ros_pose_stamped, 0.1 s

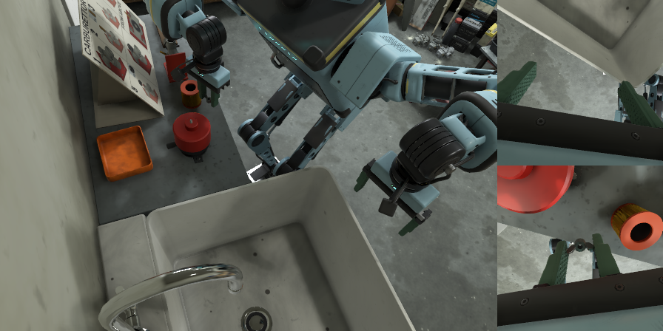R 393 -21 92, 0 0 -100, 20 -98 0, 33. L 336 503 211, 0 0 -100, 0 -100 0, 110. Base. Camera 782 568 878, -37 -38 -85, -78 62 6
right_pose: {position: {x: 0.3927, y: -0.0209, z: 0.0917}, orientation: {x: 0.995, y: 0.099, z: 0.000, w: 0.000}}
right_gripper: {position: 0.0334}
left_pose: {position: {x: 0.3359, y: 0.5027, z: 0.2110}, orientation: {x: 1.000, y: 0.001, z: 0.001, w: 0.000}}
left_gripper: {position: 0.1100}
base: {forward: 0.0000, left: 0.0000, turn_left: 0.000}

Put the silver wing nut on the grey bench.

right_pose: {position: {x: 0.3857, y: -0.0251, z: 0.0455}, orientation: {x: 0.995, y: 0.099, z: -0.003, w: 0.000}}
right_gripper: {position: 0.0236}
left_pose: {position: {x: 0.3362, y: 0.5028, z: 0.2108}, orientation: {x: 1.000, y: 0.001, z: 0.000, w: 0.000}}
